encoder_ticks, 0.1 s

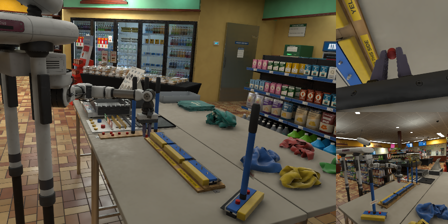R joints -45 83 90 105 96 92 55, 726 -63 94, -1 0 -100, -91 41 1, 17. Torso joints 675. Base. Camera -286 -1088 583, 73 64 -24, 66 -74 6
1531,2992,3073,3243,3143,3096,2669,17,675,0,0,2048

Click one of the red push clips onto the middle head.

1630,2991,3067,3194,3149,3098,2620,0,675,0,0,2048
